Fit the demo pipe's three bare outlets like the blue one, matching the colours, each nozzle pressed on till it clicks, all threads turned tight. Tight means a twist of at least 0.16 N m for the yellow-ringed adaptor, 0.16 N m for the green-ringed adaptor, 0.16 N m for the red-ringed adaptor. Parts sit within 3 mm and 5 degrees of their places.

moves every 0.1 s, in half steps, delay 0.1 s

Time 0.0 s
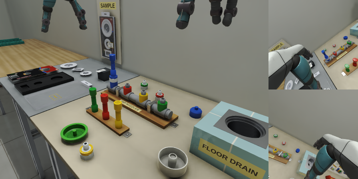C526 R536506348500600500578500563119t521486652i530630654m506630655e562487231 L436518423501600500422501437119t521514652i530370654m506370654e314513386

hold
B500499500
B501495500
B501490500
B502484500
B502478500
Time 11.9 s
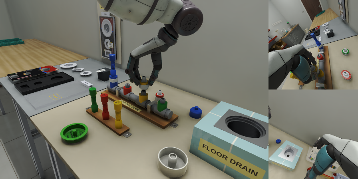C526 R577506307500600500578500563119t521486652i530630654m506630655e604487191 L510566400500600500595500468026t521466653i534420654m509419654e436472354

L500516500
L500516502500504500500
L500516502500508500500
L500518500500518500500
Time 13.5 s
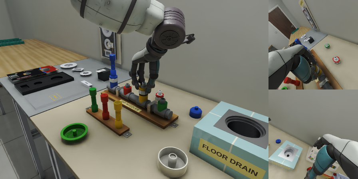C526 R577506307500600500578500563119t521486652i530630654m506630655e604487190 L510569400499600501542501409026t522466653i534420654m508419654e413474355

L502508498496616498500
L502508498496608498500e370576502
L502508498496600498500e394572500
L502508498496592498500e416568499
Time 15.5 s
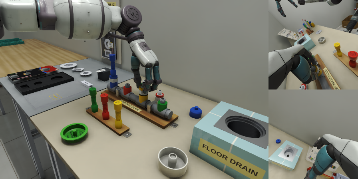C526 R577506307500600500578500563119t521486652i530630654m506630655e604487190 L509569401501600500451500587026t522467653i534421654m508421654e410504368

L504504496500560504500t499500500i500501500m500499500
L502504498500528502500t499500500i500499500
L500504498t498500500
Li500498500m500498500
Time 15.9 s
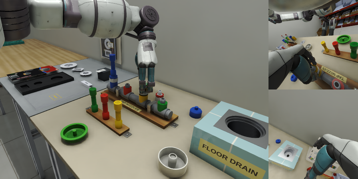C526 R577506307500600500578500563119t521486652i530630654m506630655e604487190 L509569401501600500487500599029t522470653i534421654m508420653e419504369

Lt499500499i500498500m500498500
Lt499503499i500494500m500493500
Lt499504499i500491500m500492500
L502500500500498500500t499504500m501494501
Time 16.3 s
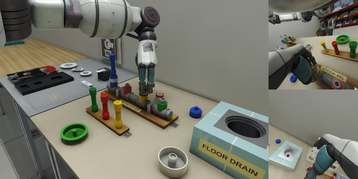C526 R577506307500600500578500563119t521486652i530630654m506630655e604487190 L509570400500600500487500599036t522472653i534416654m508416653e419504369

L500500502502464500500t500501501i500496501m501497501
L500502502502422500500
L496502502500394500500t500498500
L496500502500388498500
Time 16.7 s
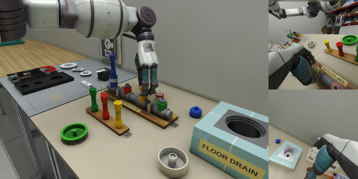C526 R578506307500600500578500563119t521486652i530630654m506630655e604487190 L510570401499600501455499589043t521474654i534410655m509411654e407505367

L498498502500392498500
L500498500502398498500
L502498498502406498500
L502498498502414496500
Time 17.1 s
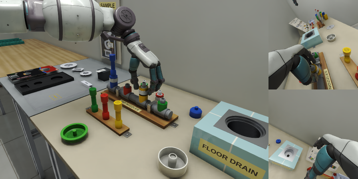C526 R577506307500600500578500563119t521486652i530630654m506630655e604487190 L509570401498600500407498537042t521473653i534411655m509411654e387507362

L500498500502420496500
L498498500502424498500
L500498500502426498500
L500498500504428498500
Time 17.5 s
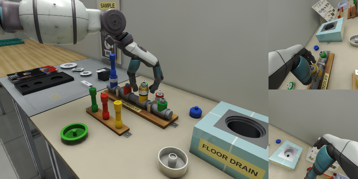C526 R577506307500600500578500563119t521486652i530630654m506630655e604487190 L509570401499600499401499484042t521473653i534411655m509411654e378505358

L500498500504428500500
L500498498502428500500
L502498500502428500500e516464495
L502500500502428500500e522492507
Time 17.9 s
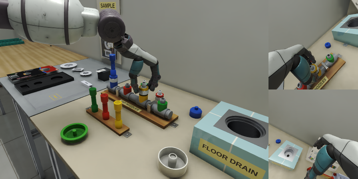C526 R577506307500600500578500563119t521486652i530630654m506630655e604487191 L509570401500600499421499439042t521473653i534411655m509411654e379498356

L502500500504420500500e537502517
L500500500504410502500
L500498500504400502500e588436511
L502496500502394502500
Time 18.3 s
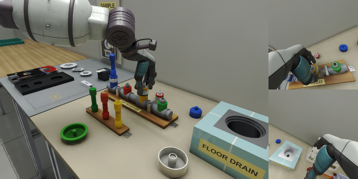C526 R577506307500600500578500563119t521486652i530630654m506630655e603487191 L509570401500600499466499406042t521473653i534411655m509411654e389493358

L502498500502388502500
L504500500502386502500
L502500500502386504500
L502500500502386504500i500501500
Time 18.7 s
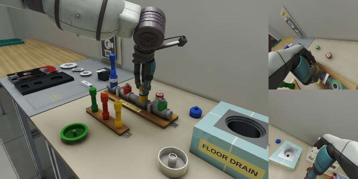C526 R577506307500600500578500563119t521486652i530630654m506630655e604487190 L510570400502600499541499409042t521473653i534411655m509411654e414481359

L502498500502410504500t500497500i500505500m500504500
L502498500502446504500t500493500i500508500m500507500
Lt500490500i500510500m500510500
L498498500500502502500t500489500i500511500m499500500
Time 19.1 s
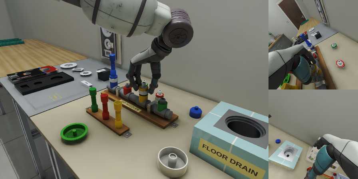C526 R578506307500600500578500563119t521486652i530630654m506630655e604487190 L510570401500600500581500442031t521468653i534417655m509416655e427478359

L498500500498536500500t500501500i500502499m500501499
L500500500498574500500t501490497i499505498m500505497
L498500500500602500500t502481494i498509496m500511496
L498500498500612500500t502475492i498511496m499513495e370542502
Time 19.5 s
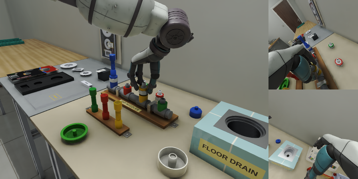C526 R578506307500600500578500563119t521486652i530630654m506630655e604487190 L510570401499600500559500419029t522467653i534420655m509416654e416479359

L498500498500614498500m499512496
L498500500498614498500t500476493i498512497m499513496
L498498500498608498500m500513496
L498498502498600498500e396574494
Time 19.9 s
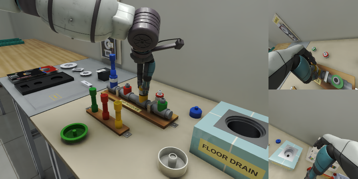C526 R577506307500600500578500563119t521486652i530630654m506630655e604487190 L510570400499600500485500401027t523466653i534420654m508418654e391492359

L498500502500592498500m500512496
L498500500500584498500
L498500500498580498500
L500500502496576498500t499476492
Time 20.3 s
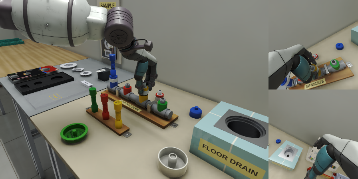C526 R577506307500600500578500563119t521486652i530630654m506630655e604487190 L509570400499600501431500427026t523466653i534421655m509418654e378503358

L500500502498576498500
L500500502498574498500
L500500502498574498500
L500500502498574498500
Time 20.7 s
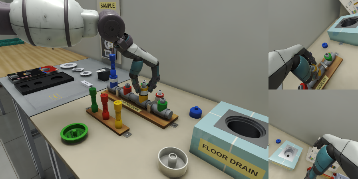C526 R577506307500600500578500563119t521486652i530630654m506630655e604487190 L509570401499600501403500476027t523466653i534421655m509418654e377508358

L500500502498576500500t498475492
L502500502498578500500
L502500502498582500500
L502500502498590500500
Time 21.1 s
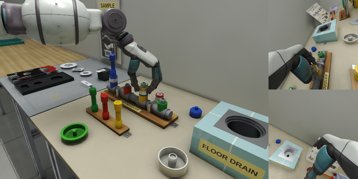C526 R577506307500600500578500563119t521486652i530630654m506630655e604487190 L509570401500600501402500522026t523466653i534421655m509418654e385509362

L502502502498598500500
L504500502498606502500
L504500502498610502500
L504500502498614502500t497476493i499510497m500511496
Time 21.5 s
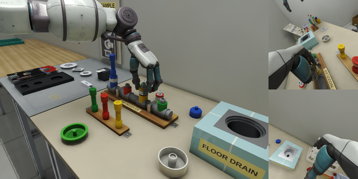C526 R577506307500600500578500563119t521486652i530630654m506630655e604487190 L509570401500600501438500578026t523466653i534421655m509418654e405506367

L504500500498590502500t498489497i499505498m500505498
L506500500498554502500t500501500i499500500m500501500
L504500500500522502500i500499500m500499500
L504500500500508502500t499500500i500499500
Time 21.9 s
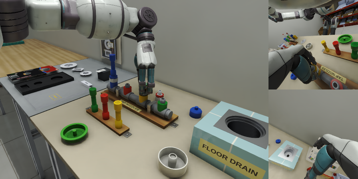C526 R577506307500600500578500563119t521486652i530630654m506630655e604487191 L509571401501600500485501599029t524468653i534420655m509418654e418505369

Lt499500500i500499500m500499500
Lt499501500i500499500m500498500
Lt498504500i499494500m500495500
Lt497505500i499491500m500495500
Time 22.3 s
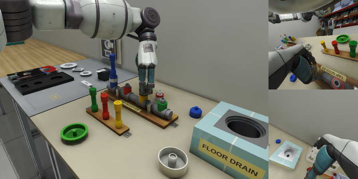C526 R577506307500600500578500563119t521486652i530630654m506630655e604487190 L509571401500600500487500599033t524470653i534418655m509416654e420504369

L500500500502474500500t497505499m500496500
L498500500502432500500t499502500i500497500
L496500500502398500500t500499500
L496498500500386498500
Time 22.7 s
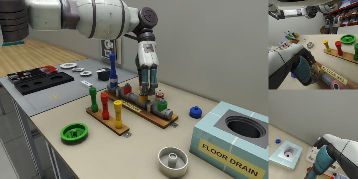C526 R578506307500600500578500563119t521486652i530630654m506630655e604487190 L510571401499600501459499591044t521475653i533410655m509411654e408505368

L498498500500390496500
L500498500500396496500
L500498498502404498500
L500498498502412498500
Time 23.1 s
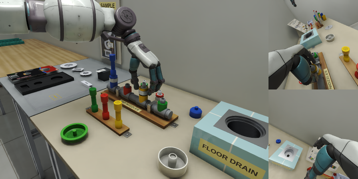C526 R577506307500600500578500563119t521486652i530630654m506630655e604487190 L509570401498600500405498533042t521473653i533410655m509411654e388507363

L500498498502420496500
L500498500502424496500
L500498500502426498500e463502483
L502498500502426498500
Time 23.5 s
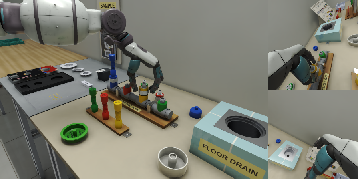C526 R577506307500600500578500563119t521486652i530630654m506630655e604487190 L509570401499600500401499486042t521473653i533410655m509411654e378508359

L502500500502428500500
L500500500504428500500
L500500500504426500500e510476498
L500500498504424500500e520492507
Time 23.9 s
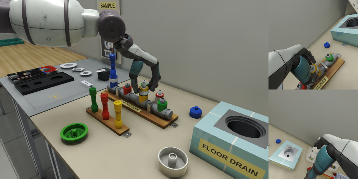C526 R577506307500600500578500563119t521486652i530630654m506630655e604487191 L509570401499600500419499441042t521473653i533410655m509411654e378503357

L502500500502420500500
L502500500502414500500e558452510
L502498500502406500500
L502498498504396502500
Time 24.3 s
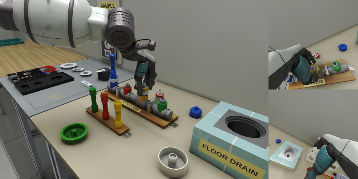C526 R577506307500600500578500563119t521486652i530630654m506630655e604487191 L509570401501600499471499404042t521473653i533410655m509411654e387496359

L502498500504388502500
L502500500502386502500
L502500502502386502500
L502500502502386504500
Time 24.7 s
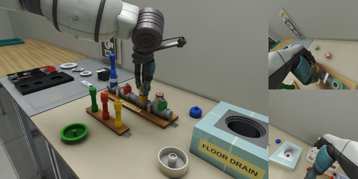C526 R578506307500600500578500563119t521486652i530630654m506630655e604487190 L509571401502600500546499411042t521473653i533410655m509411654e412482359

L502498500500402504500t500497500i500504500m500503500
L502500498500438504500t500493500i500507500m500506500
Lt500490500i500510500m500509500
L498498500500500502500t500489500i500511500m500511500
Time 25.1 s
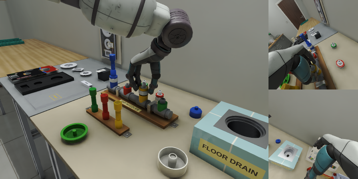C526 R578506307500600500578500563119t521486652i530630654m506630655e604487190 L510571401500600500581500441033t521469653i533415655m509415654e427479359

L498498500500528500500t500499500i500502500m500501500e474508503
L500500500500566500500t501492497i499503498m500503497
L500502500498596500500t501481494i499507497m499507496
L498500500498610500500t501474492i499511496m499511495
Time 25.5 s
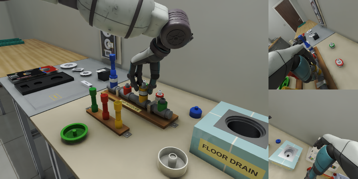C526 R578506307500600500578500563119t521486652i530630654m506630655e604487190 L510571401499600500554500416028t522466653i533419654m509417654e416481359

L498498500500614498500
L498498500500614498500i498512497m500512496
L498498500500610498500
L498498502498602498500
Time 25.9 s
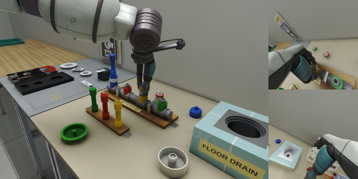C526 R577506307500600500578500563119t521486652i530630654m506630655e604487190 L510570400499600500489500401027t523466653i533420654m509418654e392492359

L498498502498594498500t501475492i499511497
L498498502498586498500
L500498502498580496500
L500498502498576496500
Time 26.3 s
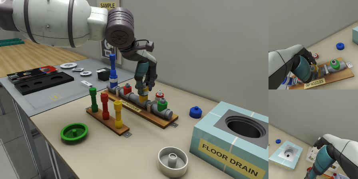C526 R577506307500600500578500563119t521486652i530630654m506630655e604487190 L509570400498600500433499426027t523466653i534420654m509418654e378505358

L500498502498574498500
L500500502498574498500
L502498502498574498500
L502498502498574498500
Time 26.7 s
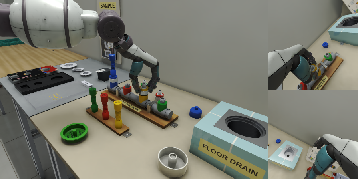C526 R577506307500600500578500563119t521486652i530630654m506630655e604487190 L509570401500600501405500468027t523466653i534420654m509418654e377510358

L502500502498574500500
L502500502498576500500
L502500502498582500500t499475492
L504500502498588500500
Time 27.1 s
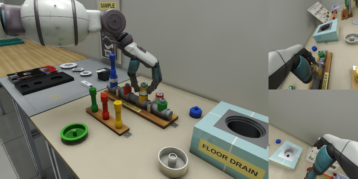C526 R577506307500600500578500563119t521486652i530630654m506630655e604487190 L509570401500600501402500519027t523466653i534420654m509418654e384509362

L504500502498596500500
L504500500498604502500
L504500500498612502500
L506500500498614502500
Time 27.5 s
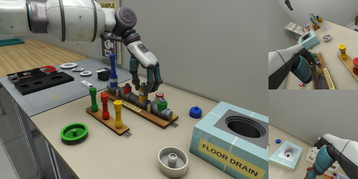C526 R577506307500600500578500563119t521486652i530630654m506630655e604487191 L509571401501600501442500582027t522466653i534420654m509418654e404506367

L506498500498596502500t500486496i499506498m500506498
L506498498498560502500t500499500i500501500m500501500
L504498498500528502500t499500500i500499500m500499500
L502498498500510502500t498500500
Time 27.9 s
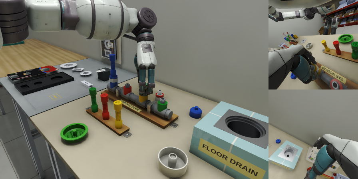C526 R577506307500600500578500563119t521486652i530630654m506630655e604487191 L509571401501600500484500599029t524468653i534420655m509418654e418505369

Lt498500500i500499500m500498500
L504500500i500499500
Lt498503499i500496500m500495500
Lt498504499i500493500m500495500
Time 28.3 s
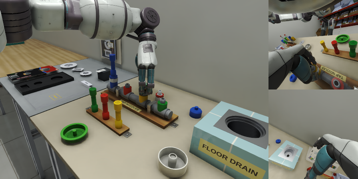C526 R577506307500600500578500563119t521486652i530630654m506630655e604487190 L509571401500600500487500599033t523470654i534418655m509416654e419505369

L500500500500484500500t497504499i499493500
L498500500502444500500
L496500500502406500500t499500500
L496498500502388498500t501499500
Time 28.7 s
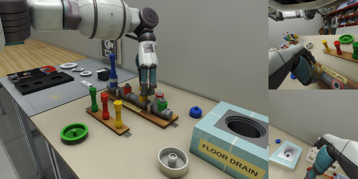C526 R578506307500600500578500563119t521486652i530630654m506630655e604487190 L510571401499600501464499593043t521474653i533411655m509411654e410506368

L498498500500388498500
L500498500500396498500
L500500498500402496500
L500500498502410496500
